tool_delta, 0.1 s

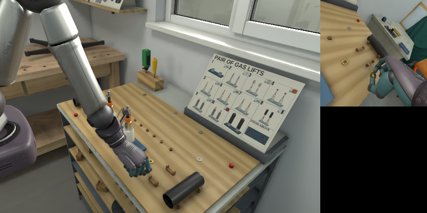R -53 579 511, 0 100 1, 91 0 -41, 7, tips 18 31 106, 18 62 108, 7 45 63, -10 42 57, -22 42 51. Base. Camera 629, 2 52 85, 100 -5 0

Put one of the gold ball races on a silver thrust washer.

R524474440500500492493t500503499i500496498m500500500r500500500l501500500 B500500500
